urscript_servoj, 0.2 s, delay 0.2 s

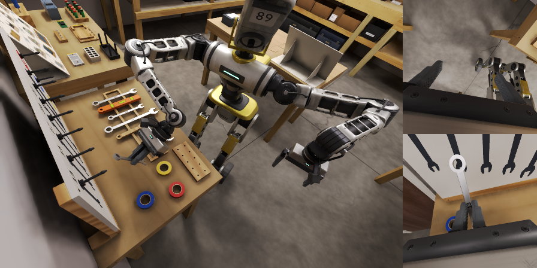R joints 98 19 -109 98 38 -82 -74, 587 -82 175, 81 -22 -54, -26 -96 0, 11. L joints 34 106 -24 126 107 -91 28, 286 392 212, 0 0 -100, 0 -100 0, 110. Torso joints 335. Base. Camera 752 215 760, -56 -25 -79, -57 81 16
servoj([1.7144, 0.3271, -1.9085, 1.7039, 0.6605, -1.4338, -1.2943]) # right
rq_move(230) # right
servoj([0.5925, 1.8574, -0.4232, 2.1994, 1.8723, -1.5803, 0.4904]) # left
rq_move(0) # left
set_torso([0.335])
set_base([0.000, 0.000, 0.0000])

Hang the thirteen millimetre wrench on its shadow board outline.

servoj([1.7104, 0.0556, -2.0034, 1.3793, 0.3092, -1.4789, -1.1920]) # right
rq_move(255) # right
set_base([0.000, 0.000, 0.0003])
